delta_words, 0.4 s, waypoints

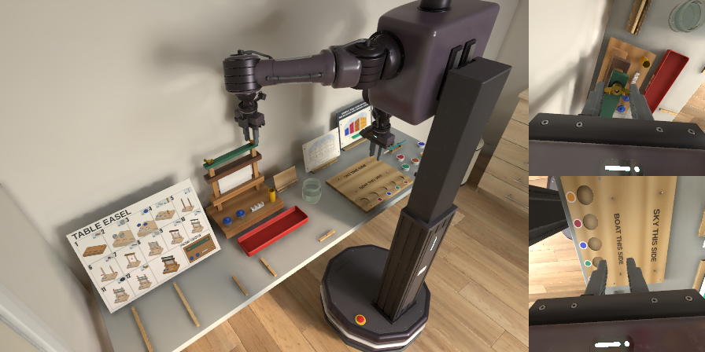R 401 865 1078, 1 100 1, -57 0 82, 28. L -98 733 1052, 0 100 0, 76 0 -64, 35. Base. Camera 1797, -4 66 75, 100 7 0

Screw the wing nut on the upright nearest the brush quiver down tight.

R right 0 tipaway 0 L away 1 cw 5 open 11 B500500500
